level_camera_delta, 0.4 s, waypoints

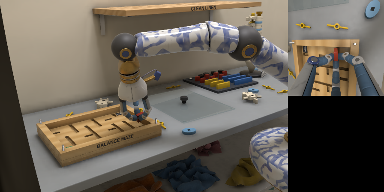R -33 368 914, 9 93 36, 3 36 -93, 6, tips 0 -12 146, 11 6 146, -8 4 146. Base. Camera 433, -1 32 95, 100 3 0

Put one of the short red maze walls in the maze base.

R500519501501502501494t501511494i488488491m506496497
